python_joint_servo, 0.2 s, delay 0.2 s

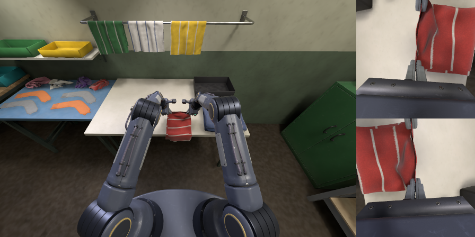R joints -16 68 -25 59 31 38 -108, 706 -76 895, 35 30 -89, 93 0 37, 2. L joints -24 73 -42 57 52 44 -116, 708 61 897, 35 -31 -88, -93 1 -37, 3. Torso joints 562. Base. Head 0 49. Camera 53 0 1573, 66 0 -75, 0 -100 0
right.servo_j([-0.284, 1.189, -0.437, 1.021, 0.538, 0.660, -1.884])
right.gripper.move(0.002)
left.servo_j([-0.416, 1.279, -0.729, 0.992, 0.906, 0.769, -2.031])
left.gripper.move(0.003)
torso.move(0.562)
base.move(0.000, 0.000, 0.000)
head.move(-0.001, 0.851)

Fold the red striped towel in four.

right.servo_j([-0.274, 1.208, -0.432, 0.994, 0.538, 0.655, -1.885])
right.gripper.move(0.003)
left.servo_j([-0.405, 1.296, -0.726, 0.965, 0.907, 0.759, -2.027])
left.gripper.move(0.004)
head.move(0.001, 0.851)
